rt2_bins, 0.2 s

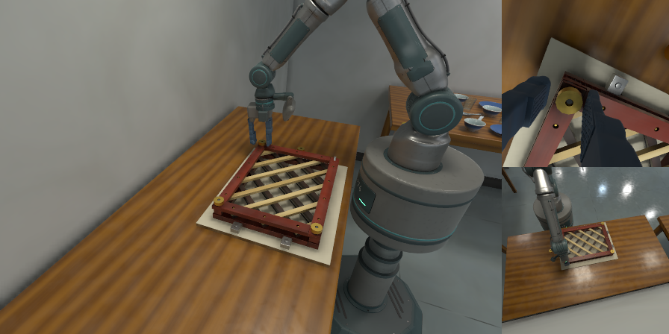R 490 -170 76, -10 3 -99, -96 24 11, 41. Base. Camera 585 742 576, -3 -83 -56, -100 3 2

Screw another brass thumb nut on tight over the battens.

0 128 123 128 129 128 208 139 128 128 128
